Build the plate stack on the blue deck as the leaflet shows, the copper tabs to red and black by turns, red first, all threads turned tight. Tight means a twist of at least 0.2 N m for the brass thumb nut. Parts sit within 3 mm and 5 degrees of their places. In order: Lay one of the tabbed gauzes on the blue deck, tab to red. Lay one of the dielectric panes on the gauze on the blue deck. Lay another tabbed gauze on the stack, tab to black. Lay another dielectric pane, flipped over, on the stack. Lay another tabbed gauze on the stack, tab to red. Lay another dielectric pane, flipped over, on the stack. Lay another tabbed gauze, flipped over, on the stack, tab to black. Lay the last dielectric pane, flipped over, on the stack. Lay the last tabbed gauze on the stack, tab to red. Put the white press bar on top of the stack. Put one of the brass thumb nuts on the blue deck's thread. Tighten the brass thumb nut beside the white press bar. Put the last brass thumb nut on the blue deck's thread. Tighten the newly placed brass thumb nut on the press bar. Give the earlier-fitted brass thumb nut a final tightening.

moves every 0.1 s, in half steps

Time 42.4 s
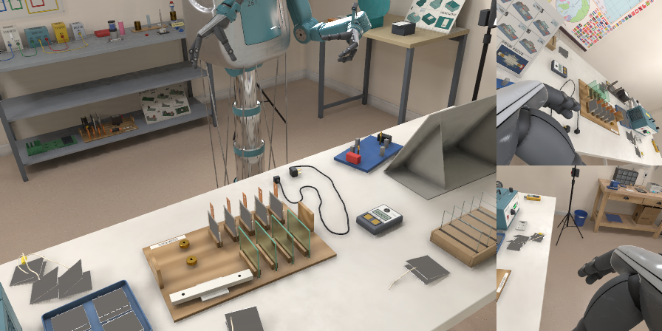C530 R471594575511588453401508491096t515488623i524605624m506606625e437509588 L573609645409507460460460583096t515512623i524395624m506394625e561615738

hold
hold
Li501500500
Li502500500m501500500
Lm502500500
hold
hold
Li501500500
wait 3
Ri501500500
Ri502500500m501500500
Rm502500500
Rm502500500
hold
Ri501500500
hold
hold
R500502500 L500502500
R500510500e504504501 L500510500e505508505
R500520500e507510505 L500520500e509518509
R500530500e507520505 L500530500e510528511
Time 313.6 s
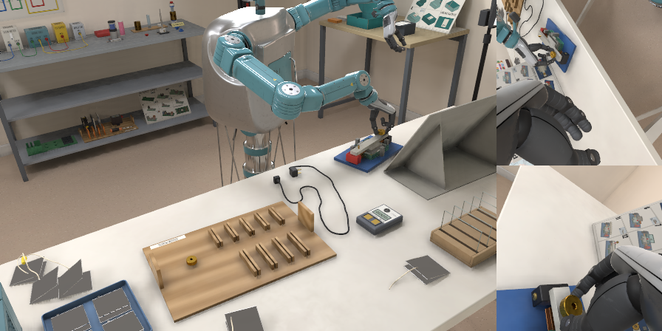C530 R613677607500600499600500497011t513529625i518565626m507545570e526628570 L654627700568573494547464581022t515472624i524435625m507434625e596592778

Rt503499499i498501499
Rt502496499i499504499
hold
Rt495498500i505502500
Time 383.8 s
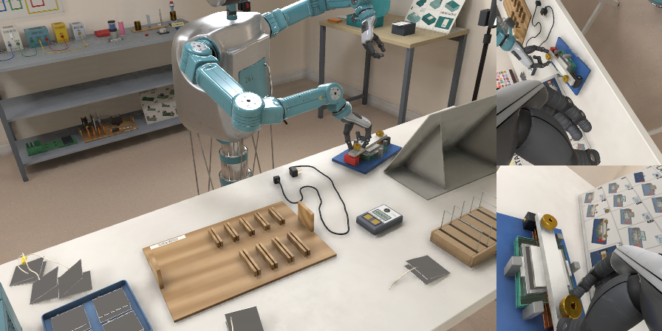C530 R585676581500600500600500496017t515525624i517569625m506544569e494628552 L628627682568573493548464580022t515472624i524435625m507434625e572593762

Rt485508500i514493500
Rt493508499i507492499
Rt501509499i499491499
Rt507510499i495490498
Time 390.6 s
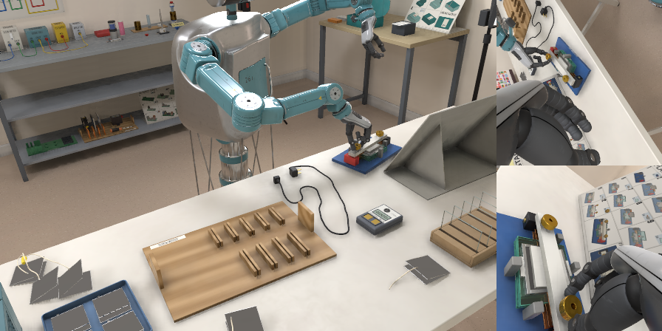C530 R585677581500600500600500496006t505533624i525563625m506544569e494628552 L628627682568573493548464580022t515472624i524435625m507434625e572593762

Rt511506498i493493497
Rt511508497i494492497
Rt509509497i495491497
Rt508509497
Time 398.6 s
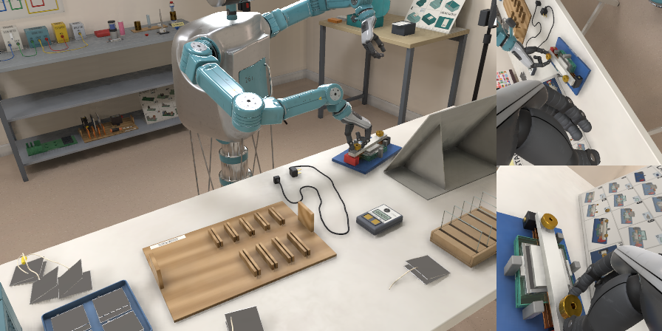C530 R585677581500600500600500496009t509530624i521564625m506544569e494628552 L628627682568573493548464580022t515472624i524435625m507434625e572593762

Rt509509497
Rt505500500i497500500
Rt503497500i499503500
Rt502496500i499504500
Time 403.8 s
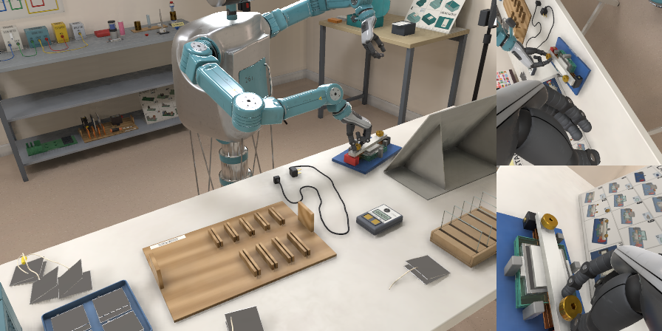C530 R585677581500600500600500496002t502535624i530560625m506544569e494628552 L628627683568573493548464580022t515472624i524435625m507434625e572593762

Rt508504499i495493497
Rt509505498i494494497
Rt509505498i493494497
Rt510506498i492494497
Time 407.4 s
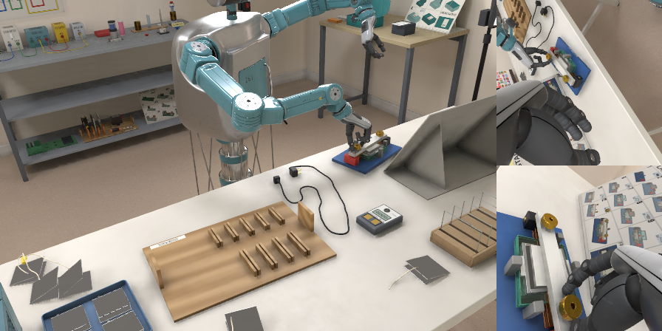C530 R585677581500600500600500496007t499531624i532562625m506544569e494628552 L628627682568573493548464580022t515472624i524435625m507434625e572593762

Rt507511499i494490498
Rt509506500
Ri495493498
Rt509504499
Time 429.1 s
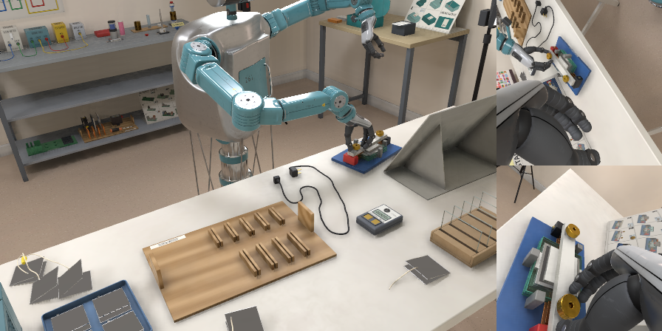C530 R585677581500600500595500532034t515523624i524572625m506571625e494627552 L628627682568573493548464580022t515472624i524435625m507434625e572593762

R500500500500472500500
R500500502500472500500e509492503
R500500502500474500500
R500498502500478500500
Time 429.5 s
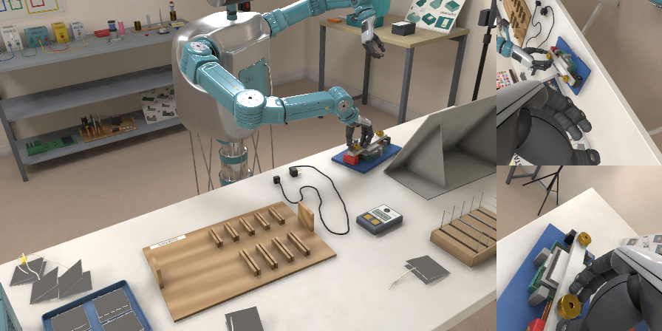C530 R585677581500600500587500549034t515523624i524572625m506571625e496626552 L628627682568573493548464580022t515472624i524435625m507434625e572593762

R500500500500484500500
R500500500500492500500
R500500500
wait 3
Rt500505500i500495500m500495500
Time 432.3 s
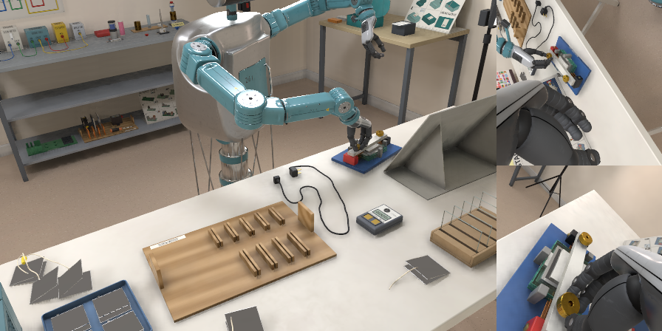C530 R586678581500600500587500549011t510533622i524563625m506555623e496627552 L628627682568573493548464580022t515472624i524435625m507434625e572593762

R497510507500538502500
R495510507500538502500t512526489
R495510507500538502500
R495510509500530502500
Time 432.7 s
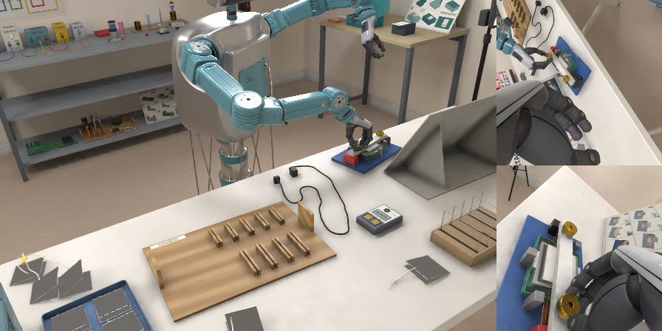C530 R586678581500600500597500523008t507534622i525562625m506554622e494627551 L628627682568573493548463580022t515472624i524435625m507434625e572593762

Rt516525490m500494497
R495512509
Rt518525490i495482493
R495512509
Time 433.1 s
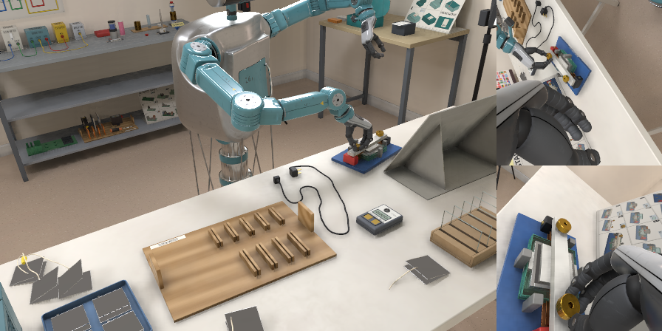C530 R586678581501600500599499517008t507535621i525561625m506554623e494627551 L627627682568573493548463580022t515472624i524435625m507434625e572593762

Rt519525489
R496512511500500502500m499498499
hold
hold
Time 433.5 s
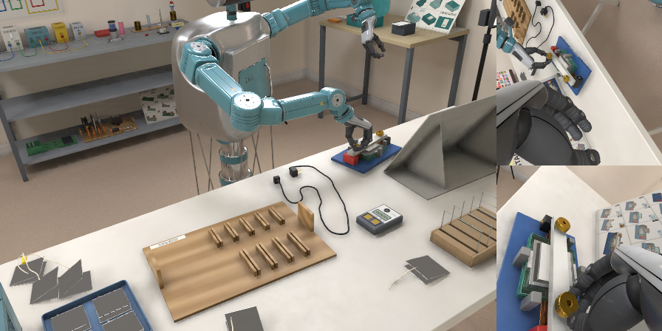C530 R585678580501600500599499516005t509536621i522562625m506550621e493627551 L627627682568573493548463580022t515472624i524435625m507434625e572593762

R498512510500490502500t518518493i499487495m500503502
R499512508500482502500t516513495i499489496m501506503
R499512508500486502500t514509498i499491497m501503501
Rt511506499i499492498m500501500
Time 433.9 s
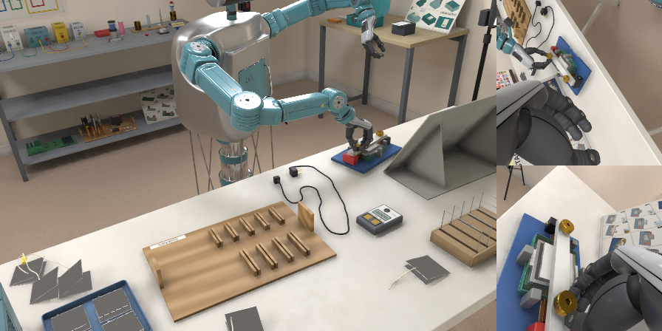C530 R586678580501600500597499524008t512535622i523562625m506554623e494627551 L627627682568573493548463580022t515472624i524435625m507434625e572593762

Rt510505499i499493498m500501500
Rt509505499i500494499
Rt509504499i500495499m500502501
Ri500496499
R500500502500500500500t508503500
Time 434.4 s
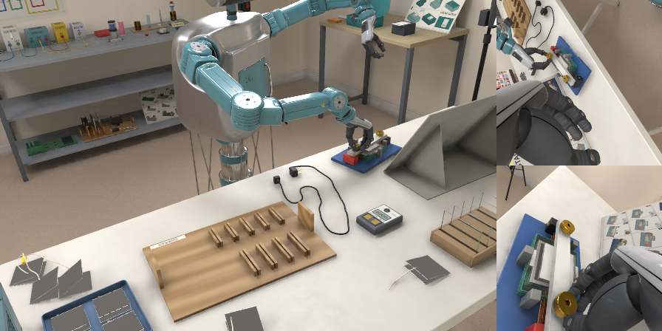C530 R586678580501600500597499525011t512532623i523562625m506556623e494627551 L627627682568573493548463580022t515472624i524435625m507434625e572593762

Rm500501500
Ri499495498
Rt507504499
R500500500
hold
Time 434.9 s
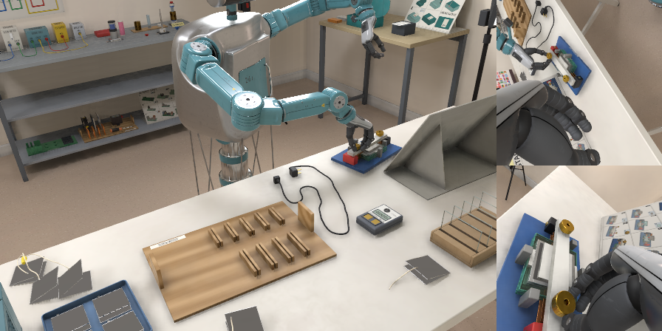C530 R586678579501600500597499525012t514532623i523561624m506556623e494627551 L628627682568573493548464580022t515472624i524435625m507434625e572593762

Ri500496499
R499500504
hold
Rt502502500i499498500
Rt500499500i499500500
Ri500501500m500501500
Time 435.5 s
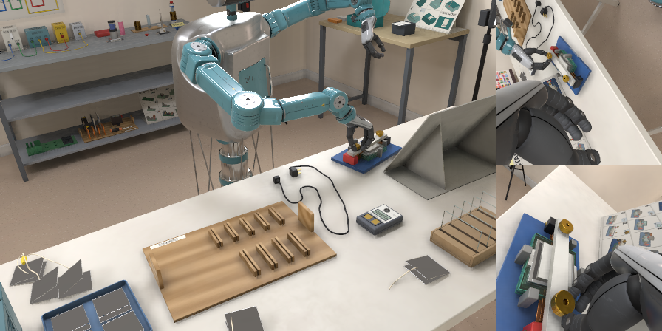C530 R586677579501600500597499525013t513531623i523562625m506557623e494627551 L628627682568573493548464580022t515472624i524435625m507434625e572593762

Rt501498500i500502499m500502500
Rt501498500i500502500m500503500
Rt502497500i500503500m500504500
Rt502492501i500507501m500511501
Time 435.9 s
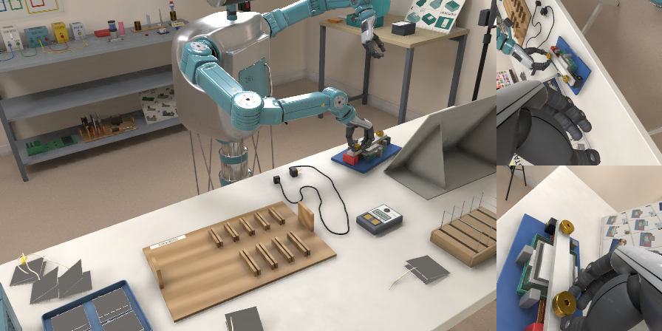C530 R586678580501600500597499525018t513529623i523564625m506559623e494627551 L628627682568573493548464580022t515472624i524435625m507434625e572593762

Rt502490501i501506501m500511502
Ri501505501m500509502
Rt500498500
Rt500501500
hold
Rm500501500
hold
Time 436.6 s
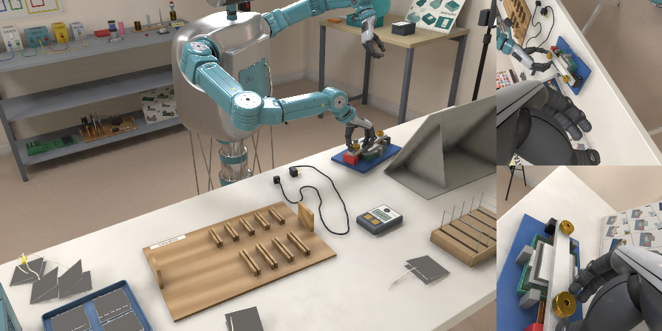C530 R586678580501600500597499525035t515521624i524571626m506571626e494627551 L628627682568573493548464580022t515472624i524435625m507434625e572593762

Rt500501501
hold
Rt500502501
R498506502t500502500
R495512509500500502500
R495516509t500502499
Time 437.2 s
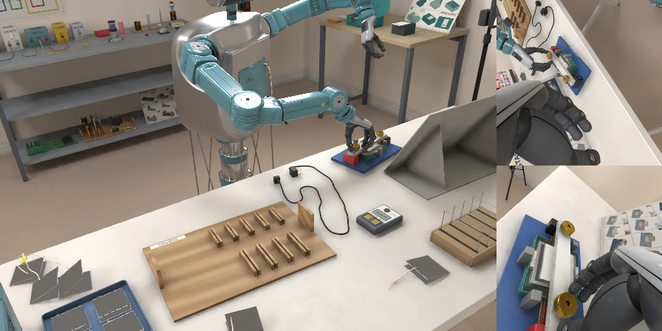C530 R586677580501600500597499525034t514522625i524571626m506572626e494627551 L627627682568573493548464580022t515472624i524435625m507434625e572593762

hold
R499514504
Rt504501500
hold
Rt505501500i500501500
Rt505501500
Rt506501500
Ri500501500
R496514503500498502500
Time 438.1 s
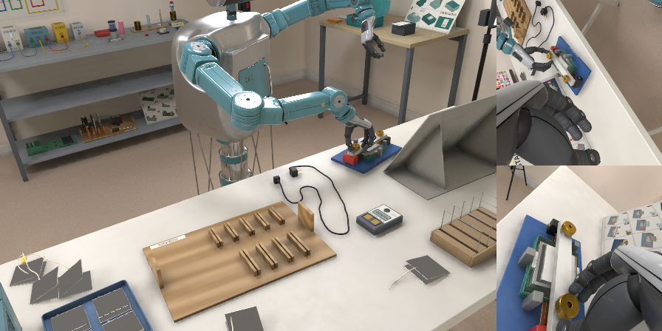C530 R586678581500600500597500525033t515523624i523571625m506572626e494627551 L627627683568573493548464580022t515472624i524435625m507434625e572593762

R496512503500494502500
R497512505500490502500
R497512505500488500500i501501500
R497512505500486500500t502499501
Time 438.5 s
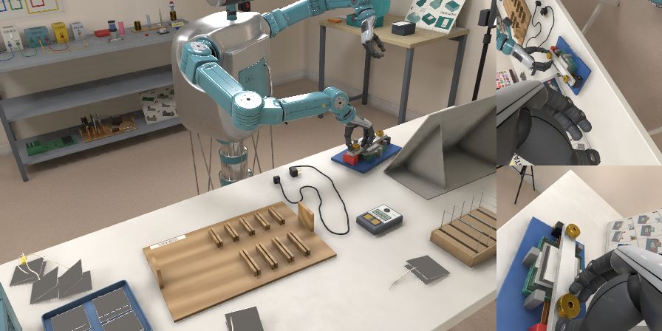C530 R585678581500600500595499532033t517524624i524572625m506572626e494627551 L627627683568573493548464580022t515472624i524435625m507434625e572593762

R497510505498484502500
R497510505498484502500t501498501
R496510503500484500500
R496510503500484500500t500497501
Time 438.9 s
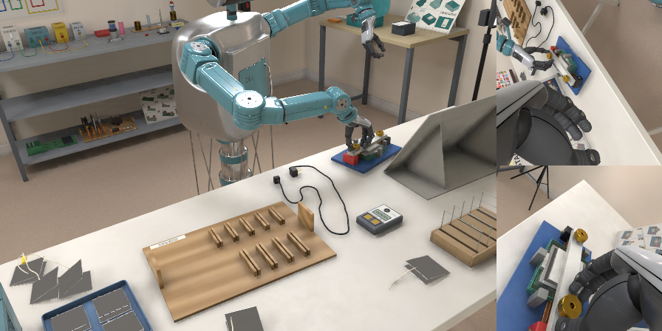C530 R585678582500600500591500541033t517524624i524572625m506572626e495627552 L628627683568573493548464580022t515472624i524435625m507434625e572593762

R496510503500484500500t499497501
R496510503500484500500t499496500i500499500
R496510503500484500500t498495500
R496508503500486502500
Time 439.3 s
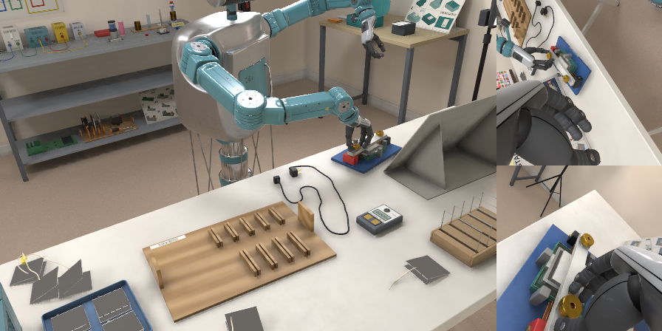C530 R585678582500600500586500552033t518523624i524572625m505572625e496627553 L628627682568573493548464580022t515472624i524435625m507434625e572593762

R496508503500490502500t496495501m501500500
R497508505500492500500m502499500
Rt497498500i499500500
hold
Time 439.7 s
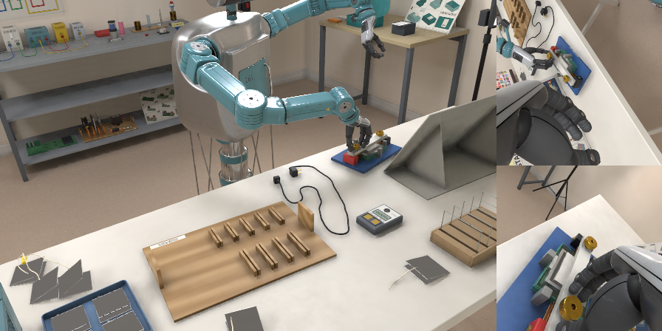C530 R585678582500600500583500555035t515521625i524571625m507571625e497627553 L627627683568573493548464580022t515472624i524435625m507434625e572593762

Rt498498500
hold
Rt499499500i501500500m499501500
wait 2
Rt500503500i500497500m500497500
Rt501505500i500496500m500495500
Ri500496500
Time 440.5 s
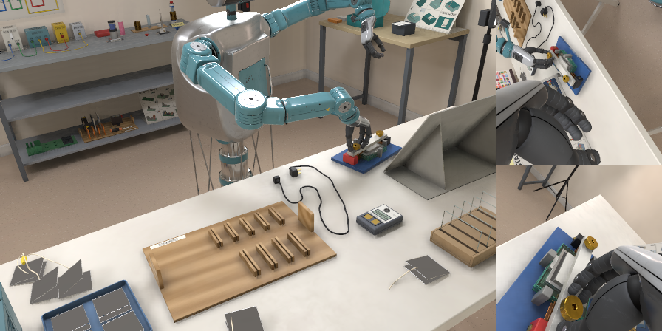C530 R585678582500600500583501555031t515522624i524569625m506568625e497627553 L627627683568573493548464580022t515472624i524435625m507434625e572593762

Rt501505500i500495500m500495500
Rt500505500i500495500m500495500
Rt500506500i500495500m500495500
Rt500506500i499500500m500495500
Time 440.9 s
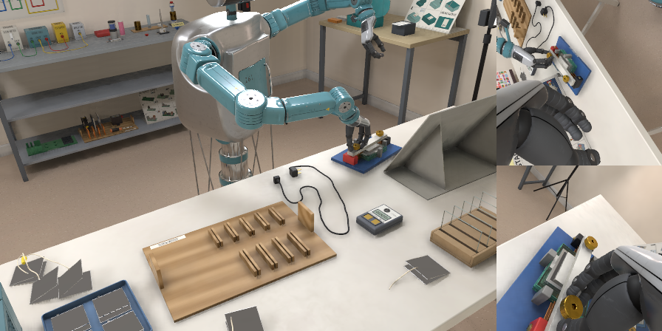C530 R585678582500600499583501555025t515524625i524564625m506563625e497627553 L627627683568573493548464580022t515472624i524435625m507434625e572593762

Rt500507500m501500500
Rt500508500m500501500
Rt500509499
Rt500510499
Rt500506499m500499500
Rt502517495i500493498m500492497
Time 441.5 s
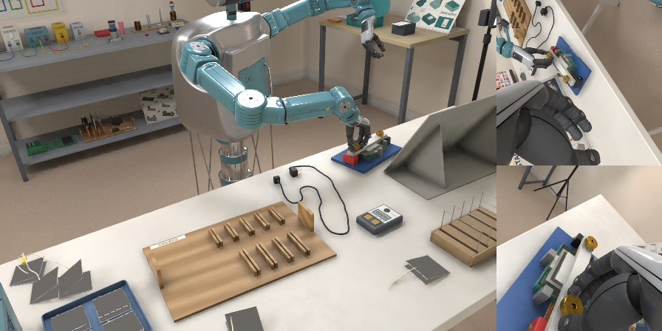C530 R585677582499600499583501555022t515528626i523566626m506564626e497627553 L627627683568573493548464580022t515472624i524435625m507434625e572593762

Rt503529489i499487496m499486494
R500510502t504536484i498483494m499483492
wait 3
R500512502
R500514502500504500500
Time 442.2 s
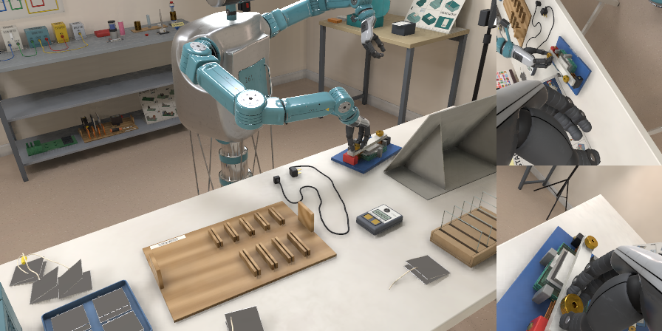C530 R584678582500600499583501555017t515531625i524564625m506562625e496627553 L627627683568573493548464580022t515472624i524435625m507434625e572593762

R500516502500518500500
R500516502500530500500
R500516502500536502500
R502518502502538502500
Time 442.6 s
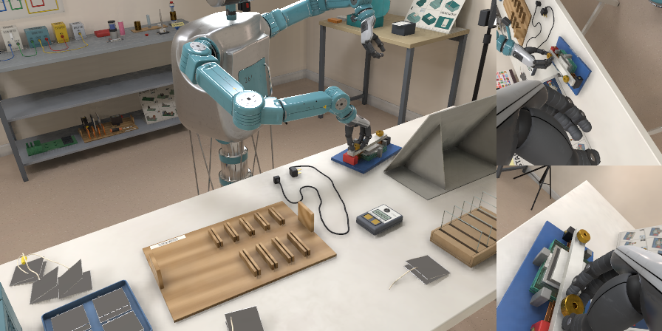C530 R584678582499600499592501539017t511531624i525563625m506562625e495627552 L627627683568573493548464580022t515472624i524435625m507434625e572593762

R500518502502538500500t509534485
R500516502500534500500t508534485
R500516502500522500500
R500518502
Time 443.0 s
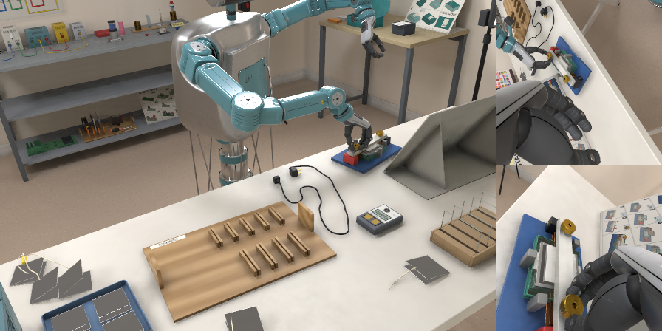C530 R584678582499600500598501518015t508532624i525563624m506561625e494628552 L627627683568573493548464580022t515472624i524435625m507434625e572593762

R500518502
hold
hold
R500518502500510500500t512533486
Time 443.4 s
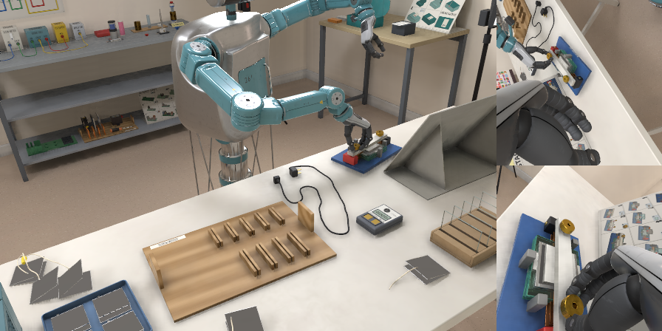C530 R584678582499600500599501516015t508532624i525563624m506561625e494628552 L627627683568573493548464580022t515472624i524435625m507434625e572593762

R500518502502520500500
R498518502502524500500
R498518502500522502500t514533486
R498518502500514502500
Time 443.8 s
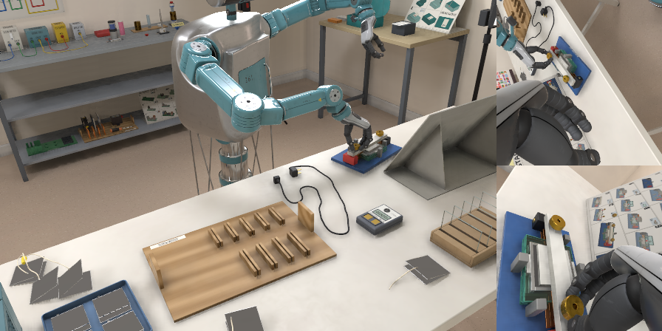C530 R585678582500600500600500501014t505533623i525562624m506561625e494629552 L627627683568573493548464580022t515472624i524435625m507434625e572593762

Rt517533486
hold
hold
hold
R498516500500492502500t518527490i497490497m499488495
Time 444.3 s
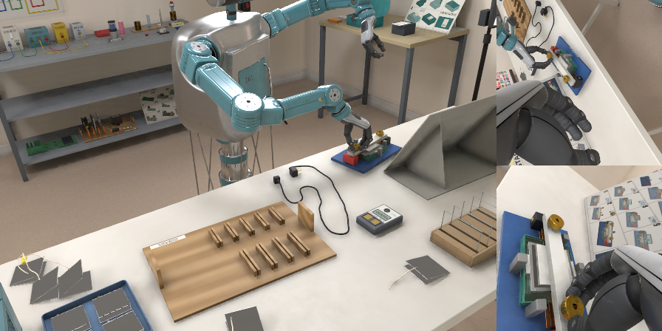C530 R585678582500600500600500501014t505533623i525562624m506561625e494629552 L627627683568573493548464580022t515472624i524435625m507434625e572593762

R496516501500484502500t518522493i497493498m499490496
R496516501502488502500t518519495i498494499m499492497
R498518500502496502500t516516496i498495499m500493497
R498518502t514514496m500494497
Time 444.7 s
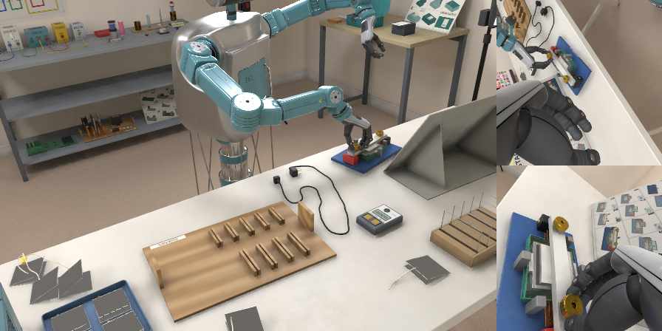C530 R584678582500600500600500508016t509532624i524564625m506562625e494629552 L627627683568573493548464580022t515472624i524435625m507434625e572593762

Rt513513497i498495499
Rt512512498m500495498
Rt512512498i499496499
Rt511511498
R496516503
R497512505t511510498m500496498
R499504504
R499494504500500500500
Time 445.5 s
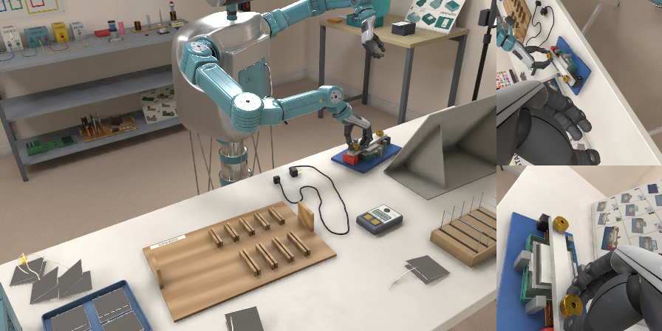C530 R584678582499600500600501508017t510531624i524564625m506562625e494628552 L628627682568573493548464580022t515472624i524435625m507434625e572593762

R499486504t510510498
R499478504
R500478502m500497499
R501484504t503510497
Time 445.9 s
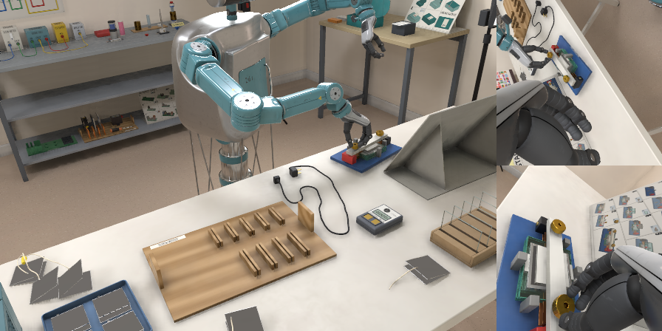C530 R584674582500600500600500508012t517534624i524563625m506558623e493627551 L627627682568573493548464580022t515472624i524435625m507434625e572593762

R500496502t499506499i500498500m500500501
Rt498502499i500501500
Rt498502500i500501500m500499500
R500500500t499497502i500499501m500499501
